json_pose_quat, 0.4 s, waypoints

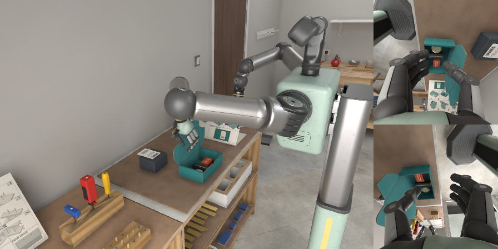R 419 -176 1061, 1 26 -97, -100 4 0, 60, tips 0 -40 144, 23 38 146, 0 38 147, -23 38 146. L 508 161 1068, 0 -25 -97, 100 -1 0, 28, tips 0 24 145, 23 -22 147, 0 -22 147, -23 -22 147. Base. Camera -100 1081 1654, 50 -76 -40, -84 -54 -3
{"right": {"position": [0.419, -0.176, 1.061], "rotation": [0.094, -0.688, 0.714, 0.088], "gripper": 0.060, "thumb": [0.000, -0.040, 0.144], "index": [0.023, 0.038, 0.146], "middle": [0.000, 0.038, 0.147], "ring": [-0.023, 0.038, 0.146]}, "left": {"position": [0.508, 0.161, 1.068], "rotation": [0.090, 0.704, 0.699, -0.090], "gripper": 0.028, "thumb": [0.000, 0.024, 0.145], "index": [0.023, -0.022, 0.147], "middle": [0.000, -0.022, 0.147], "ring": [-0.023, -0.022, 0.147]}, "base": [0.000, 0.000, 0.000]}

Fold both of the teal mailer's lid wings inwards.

{"right": {"position": [0.527, -0.174, 1.071], "rotation": [0.092, -0.688, 0.714, 0.090], "gripper": 0.033, "thumb": [0.000, -0.026, 0.145], "index": [0.023, 0.026, 0.146], "middle": [0.000, 0.025, 0.147], "ring": [-0.023, 0.026, 0.146]}, "left": {"position": [0.594, 0.132, 1.059], "rotation": [0.085, 0.694, 0.710, -0.089], "index": [0.023, -0.021, 0.147]}}
